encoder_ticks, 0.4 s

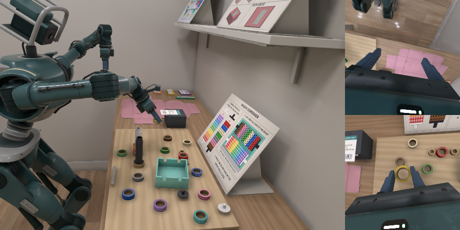R joints 104 20 -106 99 -114 64 76, 548 -6 138, 57 14 -81, 23 -97 -1, 41. L joints 139 78 -101 123 -59 115 -129, 288 331 293, 0 0 -100, 0 100 0, 110. Torso joints 329. Base. Camera 414 -1104 581, 17 92 -36, 99 -16 7
3227,2271,844,3175,746,2774,2909,41,3632,2937,904,3451,1374,3358,582,110,329,0,0,2048

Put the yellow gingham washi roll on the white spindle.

3328,2352,861,3350,808,2988,3179,33,3632,2936,904,3451,1373,3358,583,110,329,0,0,2048
